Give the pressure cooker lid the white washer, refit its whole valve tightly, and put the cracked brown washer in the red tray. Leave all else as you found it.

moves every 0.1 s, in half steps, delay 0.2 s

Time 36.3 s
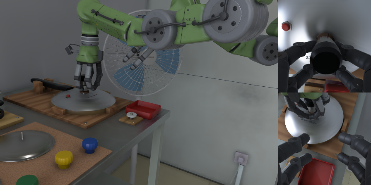C516 R497536465437577510515500599044t518470647i518529647m482529647r482470646e608516459 L461561460500600500523500597019t518518645i518483645m482495640r482505640e518504407

L498496516500386500500
L492496514501386502500
L491496510501386502500
L488496507500386500500
L487496505500386500500
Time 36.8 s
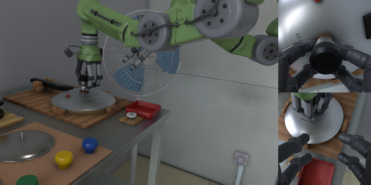C516 R496536465437577510515500599044t518470647i518529647m482529647r482470646e608516459 L459561464500600500429500570019t518518645i518483645m482495640r482505641e515506411

L485496501500388500500
L485496499500388500500
L485496495500386500500
L486496492501386502500
L487496488498386501500
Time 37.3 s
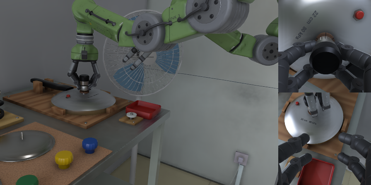C516 R496536465437577510515500599044t518470647i518529647m482529647r482470646e608516459 L455561465501600500403501475019t518518645i518483645m482495640r482505641e512507413

L490496485500388500500
L494496483500386500500
L497498482500386500500
L500496483500388500500
L504498481500388500500
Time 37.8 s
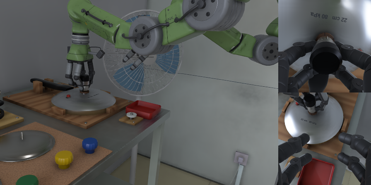C516 R496536465437577510515500599044t518470647i518529647m482529647r482470646e608516459 L452561462500600500483500402019t518518645i518483645m482495640r482505641e510509412

L506498483500386500500
L509498484500390500500
L510498488500406500500
L510498492500430500500
L507498495499462498500
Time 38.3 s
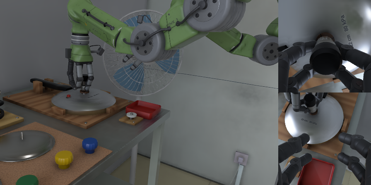C516 R496536465437577510515500599044t518470647i518529647m482529647r482470646e608516459 L453561458500600500567500425019t518518645i518483645m482495640r482505641e511512409

hold
hold
hold
hold
L502496499
hold
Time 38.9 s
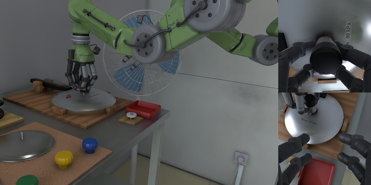C516 R496536465437577510515500599044t518470647i518529647m482529647r482470646e608516459 L454561457500600500582500443019t518518645i518483645m482495640r482505641e512513409

L502496499
L502496499
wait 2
L502486499
L502474499
L502470499
L502474499
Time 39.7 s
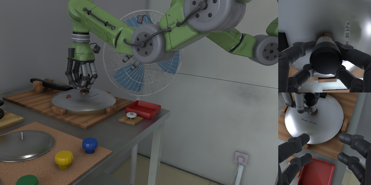C516 R496536465437577510515500599044t518470647i518529647m482529647r482470646e608516459 L454559458500600500582500443019t518518645i518483645m482495640r482505641e512513409

L501482497
hold
hold
hold
L502498499
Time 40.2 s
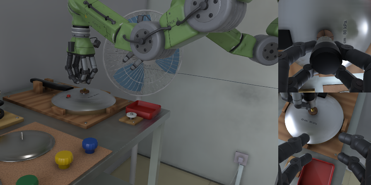C516 R496536465437577510515500599044t518470647i518529647m482529647r482470646e608516459 L454555457500600500582500443019t518518645i518483645m482495640r482505641e511511410

hold
hold
L502498499
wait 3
L496496478
R497500499 L487496456
R479506495501500502500 L477494434
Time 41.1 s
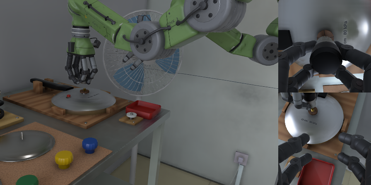C516 R496536465437577510515500599044t518470647i518529647m482529647r482470646e608516459 L454555458500600500582499443019t518518645i518483645m482495640r482505641e511511410

R457516493 L469492420
R430526490501500504500 L466492410
R412532489500500506500 L467492408
R403536488501500508500 L469492413
R403536488501500508500 L473492423
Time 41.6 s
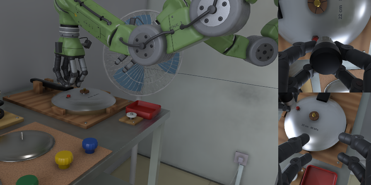C516 R485540464435576510515500599044t518470647i518529647m482529647r482470646e597518459 L446553438500600500582500443019t518518645i518483645m482495640r482505641e509513399

R408534488501500508500 L480494441
R415530490501500508500 L488496462
R435524493500500506500 L495494482
R458516497
R480506499
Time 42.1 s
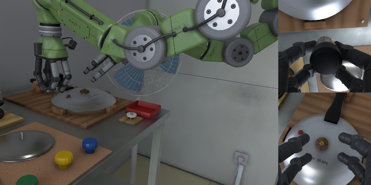C516 R462549462432572511515500599044t518470647i518529647m482529647r482470646e581519458 L440553423501600500582500443019t518518645i518483645m482495640r482505641e508513393

R496500500
hold
R504498500501500502500
L502498499
hold
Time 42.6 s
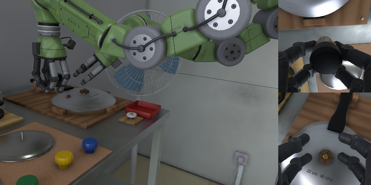C516 R456551461431571511515500599044t518470647i518529647m482529647r482470646e576519458 L440552422500600500582500443019t518518645i518483645m482495640r482505641e508513393

R502502499
R498512501
R496524501499500503500
R495532504500500504500
R497534503
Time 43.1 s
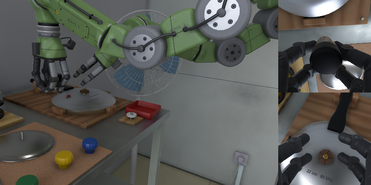C516 R456552461430571511515500599044t518470647i518529647m482529647r482470646e576519458 L440552422501600500582499443019t518518645i518483645m482495640r482505641e508513393

R501530502
R502522499t500503500i500497500m500497500r500503500
R502512499t500508500i500492500m500492500r500508500
Rt500512500i500488500m500488500r500512500 Li499546468r500469477
R504502500t500512500i500488500m500488500r500512500 Li499546468
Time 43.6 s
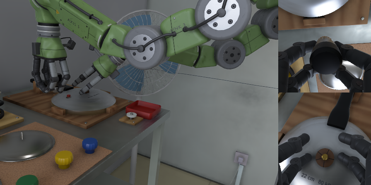C516 R454560461429569511515500599041t518471647i518528647m482528647r482471646e576521458 L440552422500600500582500443019t518518645i518483645m482495640r482505641e508513393

Rt500502499i500497499m500497499r500502499 Li499547468
Rt500501498i500496497m500493497r500506497 Li499547468
Rt500503497i500492496m500488495r500512495 Li499547468
Rt500507497i500490496m500485495r500515495 Li499547468
R502494499 Li499547468
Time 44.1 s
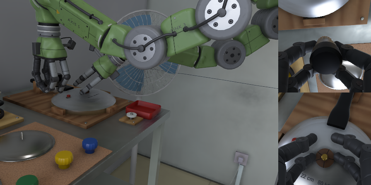C516 R454560461429569511515500599021t518481646i518518646m482523647r482478646e576521458 L440552422500600500582500443019t518518645i518483645m482495640r482505641e508513393

R504486499 Li499547468
R503474501i500499500 Li499547468
R504468500t500500501 Li499547467
R517466500 Li499547467
R535470497500498500500 Li499547467
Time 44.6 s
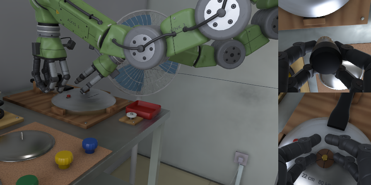C516 R454557461429569511515500599005t518488643i518508642m482522646r482479646e576521458 L440552422501600500582500443019t518518645i518483645m482495640r482505641e508513393

R564482495500496500500 Li499547468
R591496491500494500500 Li499547468
R605508490499494498500 L504496500i499547467
R607512489499494498500 Li499547467
R607516489502494499500 Li499547467
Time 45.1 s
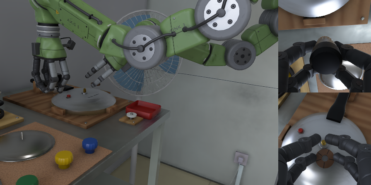C516 R466553460429569509513500599005t518488644i518508642m482522646r482479646e588522459 L440553422501600500582499443019t518518645i518483645m482495640r482505641e508513393

R605522490502494499500 Li499547467
R600526492499494498500 Li498547467
R591526491499494498500 Li498547467
R570520492 Li498547467
R547514495500496500500 Li498547467
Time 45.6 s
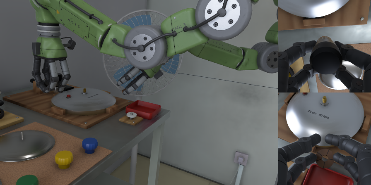C516 R496558457429570505507500600005t518488644i518508642m482522646r482479646e619522461 L440552422501600500582499443019t518518645i518483645m482495640r482505641e508513393

R523508498e520504501 Li498547467
Li498547467
R502500499 Li498547467
Li498547467
R502500499 Li498547467
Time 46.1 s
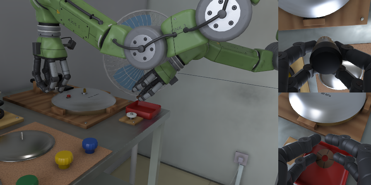C516 R504561456429570503505500600005t518488644i518508642m482522646r482479646e626521462 L440552422500600500582500443019t518518645i518483645m482495640r482505641e507513393

R501512497 Li498547467
R503526497 Li498547467
R503536497 Li498547467
R501538497 Li498547467
R501532497 Li498547467
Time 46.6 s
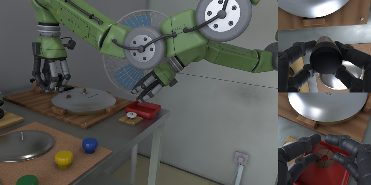C516 R504563456429570503505500600005t518488644i518508642m482522646r482479646e626522462 L440552422500600500582500443019t518518645i518483645m482495640r482505641e507513393

R502528499r500513496 Li498547467
R502516499t500497500i500504501m500490497r500509497 Li498547467
R504508499t500491502i500512503m500498499r500501499 Li498547467
R504502499t500486502i500518504m500505500r500495500 Li498547467
Rt500488502i500516503m500506500r500494500 Li498547467
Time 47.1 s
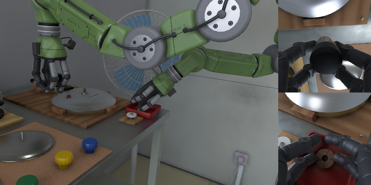C516 R504572456429570503505500600008t518486644i518510643m482522646r482478646e625524462 L440552422500600500582500443019t518518645i518483645m482495640r482505641e507513393

Rm500506501r500495501 Li498547467
Ri500504501m500503501 Li498547467
R502498499 Li498547467
R502480499m500503500 Li498547467
R502460499 Li498547467
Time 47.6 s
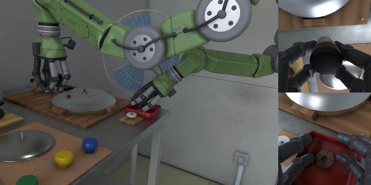C516 R504572456429570503505500600039t518473646i518527646m482526647r482474646e625524462 L440552422500600500582500443019t518518645i518483645m482495640r482505641e507513393

R498452490500494496500m500501500 Li498547467
R493454481503486490500t500497500i500502500m500502500r500498500 Li498547467
R491468476503480486500 Li498547467
R490484474504474483500i500502500 Li498547467
R489496470506472483500 Li498547467
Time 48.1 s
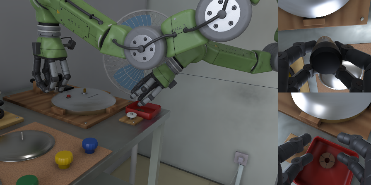C516 R503562453432574500498499600041t518471646i518528647m482529647r482471647e621522461 L440552422500600500582500443019t518518645i518483645m482495640r482505641e507513393

R488498468505470481500 Li498547467
R489500466504470481500 Li498547467
R490500468504470481500 Li498547467
R490500468505470481500 Li498547467
R490498468505472481500 Li498547467
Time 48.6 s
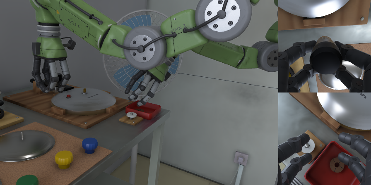C516 R500562445447584487472497596044t518470646i518529647m482530647r482470647e608521460 L440552422500600500582500443019t518518645i518483645m482495640r482505641e507513393

R490498468504474481500 Li498547467
R489500470502474484500 Li498547467
R491498478502480489500 Li498547467
R496498484502486493500 Li498547467
Li498547467
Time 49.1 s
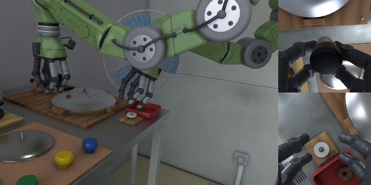C516 R497562436465592480449499586044t518470646i518529647m482530647r482470647e594519458 L440552422500600500582500443019t518518645i518483645m482495640r482505641e508513393

R504498499501498497500 Li498547467
Li498547467
Li498547467
R500500500 Li498547467
Li498547467
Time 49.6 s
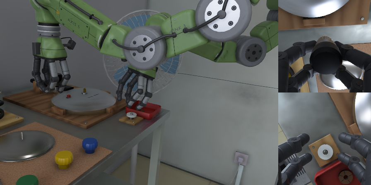C516 R497562435469593479445500583044t518470646i518529647m482530647r482470647e592518458 L440552422500600500582500443019t518518645i518483645m482495640r482505641e508513393

R502504499501504502500 Li498547467
R503512501501510502500 Li498547467
R501522502500512500500 Li498547467
R500528500498514501500 Li498547467
R500530500500510500500 Li498547467
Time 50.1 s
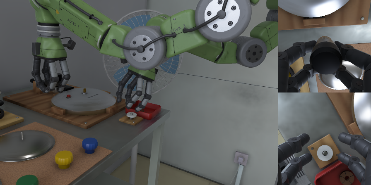C516 R497565435468593481450500586044t518470646i518529647m482530647r482470647e593519458 L440552422500600500582500443019t518518645i518483645m482495640r482505641e508513393

R500528500500506500500 Li498547467
R502522499t500504500i500495500m500495500r500505500 Li498547467
R503512501t500510500i500489500m500489500r500511500 Li498547467
R503504501t500511500i500488500m500488500r500512500 Li498547467
Rt500511500i500493500m500489500r500511500 Li498547467
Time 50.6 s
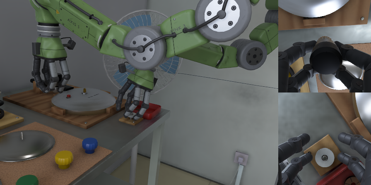C516 R496571435467593483454500589040t518472646i518527647m482528647r482472647e593521458 L440552422500600500582500443019t518518645i518483645m482495640r482505641e508513393

Rt500504500i500494499m500500499r500500499 Li498547467
Rt500504500i500496500r500500499 Li498547467
Rt500501499i500495498m500492497r500509497 Li498547467
R502496499t500505498i500491497m500485496r500515496 Li498547467
R502490499t500507496i500487494m500481494r500520493 Li498547467
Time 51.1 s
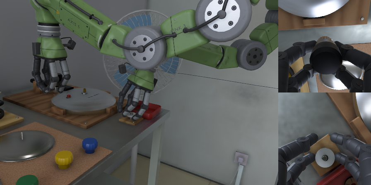C516 R496572435467593483454500589017t518484646i518516647m482524647r482477647e593521458 L440552422500600500582500443019t518518645i518483645m482495640r482505641e508513393

R502480499r500519494 Li498547467
R502472499t500504499r500518494 Li498547467
R503464501500502500500t500501500i500498500m500482494 Li498547467
R501458502500508500500i500499500 Li498547467
R488454509500516500500 Li497547467
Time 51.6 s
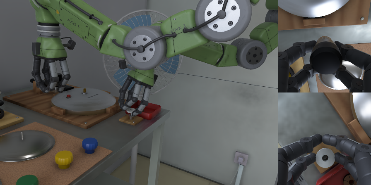C516 R496566435467593483455500589000t518490643i518504641m482522647r482479647e593520458 L440552422500600500582500443019t518518645i518483645m482495640r482505641e508513393

R466456522500524500500 Li497547467
R443462535500528500500 Li497547467
R427472543500530500500 Li497547467
R420480548500530500500 Li497547467
R420488548500530500500 Li497547467
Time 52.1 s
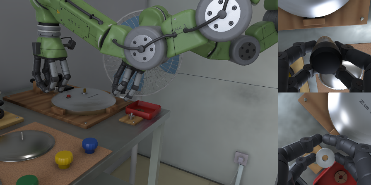C516 R487557441464593489472500596000t518490643i518504642m482522647r482479647e586517457 L440552422500600500582500443019t518518645i518483645m482495640r482505641e508513393

R419492550503530501500 Li497547467
R419498550503530501500 Li497547467
R422502549501530502500 Li497547467
R427506545501528502500 Li497547467
R438508539501524502500 Li497547467
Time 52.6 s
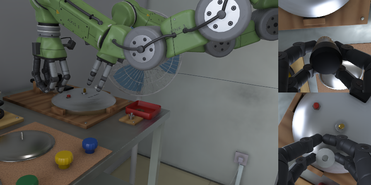C516 R465555454463593500499500600000t518490643i518504642m482522647r482479647e566512457 L440552422500600500582500443019t518518645i518483645m482495640r482505641e508514393

R455506528501516502500 Li497547467
R474504516501510502500 Li497547467
R490500508 Li497547467
Li497547467
Li497547467
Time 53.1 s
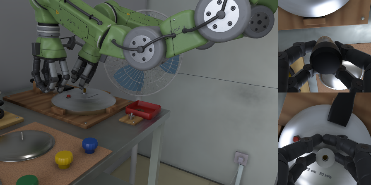C516 R452557462464593506515500599000t518490643i518504642m482522647r482479647e552507459 L440553422500600500582500443019t518518645i518483645m482495640r482505641e508514393

Li497547467
Li497547467
Lt501467482i497547467
Li497547467
Li497547467
Li497547467
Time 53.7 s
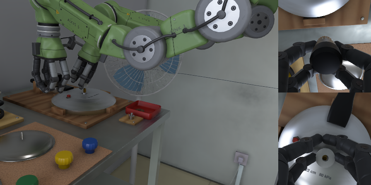C516 R452557462463593506515500599000t518490643i518504642m482522647r482479647e552507459 L440553422501600500582499443019t519518645i518483645m482495640r482505641e508514393

Li497546467
Li497546468
R503500503 Li497546468r500469478
R506504500 Lt499467482i497546468
R510510498 Li498546468
R510512498 Li498546468
R506514500 Li498546468
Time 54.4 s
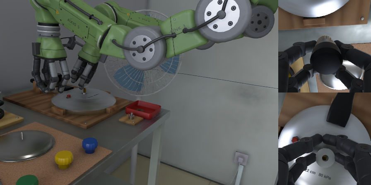C516 R452558462463593506515500599000t518490643i518504642m482522647r482479647e553508459 L440553422501600500582500443019t519518645i518483645m482495640r482505641e508514393

R504514499 Li498546468
R503516501 Li498546468
R503510501 Li498546468
Li498546468
Li498546468
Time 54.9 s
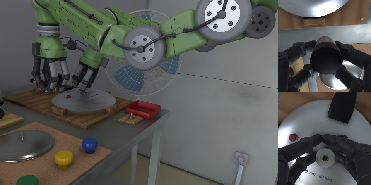C516 R453561462463593506515500599000t518490643i518504642m482522647r482479647e553509459 L440552422500600500582500443019t518518645i518483645m482495640r482505641e508514393

Li498546468
Li498546468
R502504499 Li498546468
R502506499 Li498546468
R504508499 Li498546468
Li498546468
Li498546468
Li498546468
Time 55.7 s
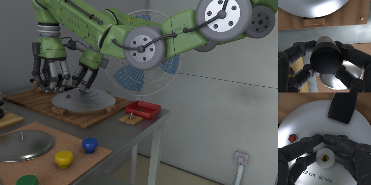C516 R453562461463593506515500599000t518490643i518504642m482522647r482480647e553509459 L440552422500600500582500443019t518518645i518483645m482495640r482505641e508514393

Li498546468
R504506500 Li498546468
Li498546468
Li498546468
R506506500 Li498546468
Li498546468
Li498546468
Li498546468
Li498546468
Li498546468
R506506498 Li498546468
Li498546468
R506508498 Li498546468
R506512498 Li498546468
Li498546468
Li498546468
Li498546468
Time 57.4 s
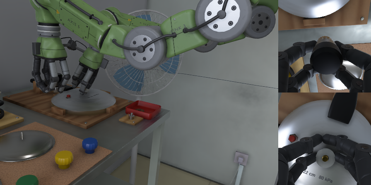C516 R453562461463593506515500599000t518490643i518504642m482522647r482480646e553509459 L440552422500600500582500443019t518518645i518483645m482495640r482505641e508513393

Li498546468
Li498546468
R506508500 Li498546468
R504502500 Li498546468
R504498500t500497501i500504501m500486496r500513496 Li498546468
Rt500488503i500515504m500497499r500501499 Li498546468
Rt500481503i500524505m500507500r500491500 Li498546468
Rt500483502i500523504m500509500r500490500 Li498546468
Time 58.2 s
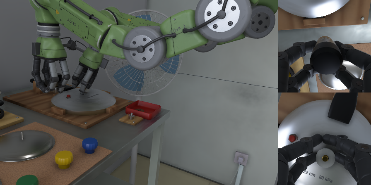C516 R453562461463593506515500599000t518490643i518505642m482522647r482480647e553509459 L440553422501600500582499443019t518518645i518483645m482495640r482505641e508514393

Rm500509500r500489500 Li498546468
Ri500507500m500505500r500492500 Li498546468
Li498546468
Rt500499500r500497500 Li498546468
Li498546468
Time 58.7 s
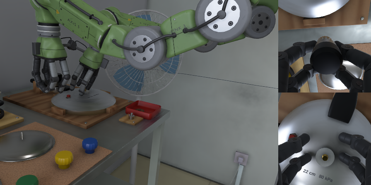C516 R453562461463593506515500599045t518470646i518530647m482531647r482468646e554509459 L440552422500600500582500443019t518518645i518483645m482495640r482505641e508514393

R503494501m500499500r500499500 Li498546468
R504478500r500502500 Li498546468
R509456501r500503500 Li498546468
R536444503500500506500 Li498546468
R567444507501500515500t500498500i500502500m500502500r500499500 Li498546468
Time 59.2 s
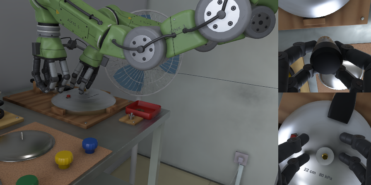C516 R453559461463593506515500599046t518469646i518531647m482531647r482466646e554509459 L440552422501600500582500443019t518518645i518483645m482495640r482505641e508514393

R592450510503500518500t500492500i500508500m500508500r500493500 L511496517i498546468
R603454512503500520500t500487500i500513500m500514500r500487500 L521496537i498546468
R606460513503502520500t500483500i500517500m500517500r500484500 L528496562501500502500i498546468
R604464514503502518500t500483500i500518500m500519500r500482500 L535498581i498546468
R599466511503500518500t500482500i500519500m500519500r500482500 L537500591i498546468
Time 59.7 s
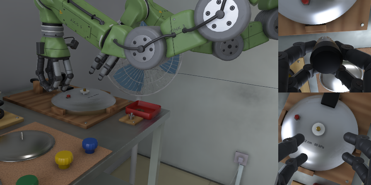C516 R475544463448585508515500599070t518456647i518543647m482543647r482457647e581516459 L443552429500600500582500443019t518518645i518483645m482495640r482505641e509514396

R593468509503500518500t500482500i500519500m500519500r500481500 L538500593i498546468
R576472507503500514500t500483500i500519500m500518500r500481500 L536498589i498546468
R553482505503500507500t500487499i500514499m500514499r500486499 L536500583i498546468
R529490502501500504500t500492499 L527508558i498546468
Rt500497500 L514516531i498546468
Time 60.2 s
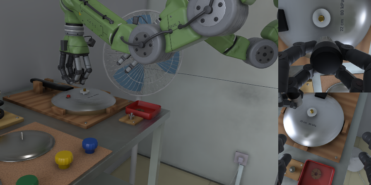C516 R495536466437577509515500599123t518431647i518570647m482569647r482431647e603519459 L452553451500600500582500443019t518518645i518483645m482495640r482505641e510513405

Rr500499500 L506514510i498546468
Li498546468
L501500497i498546468
Li498546468
Li498546468
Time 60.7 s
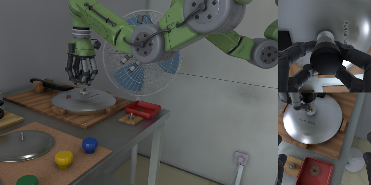C516 R497536466437577510515500599126t518426646i518574646m482574646r482426646e607519459 L454556457500600500582500443019t518518645i518483645m482495640r482505641e511513409

Li498546468
L501504497i498546468
L501512497i498546468
L501514497i498546468
L501512497i498546468
